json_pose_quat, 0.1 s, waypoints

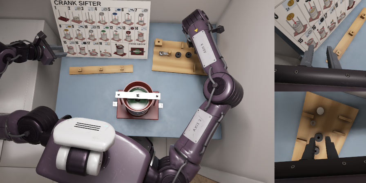R 637 -194 102, 7 -11 -99, -79 -61 1, 23. L 401 377 126, 52 -36 -78, -57 -82 0, 29. Base. Camera 115 -102 1109, 22 9 -97, 35 -94 0
{"right": {"position": [0.637, -0.194, 0.102], "rotation": [0.033, 0.895, -0.442, 0.055], "gripper": 0.023}, "left": {"position": [0.401, 0.377, 0.126], "rotation": [0.101, 0.900, -0.279, 0.318], "gripper": 0.029}, "base": [0.000, 0.000, 0.000]}

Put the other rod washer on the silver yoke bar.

{"right": {"position": [0.676, -0.209, 0.064], "rotation": [0.032, 0.896, -0.439, 0.060]}}
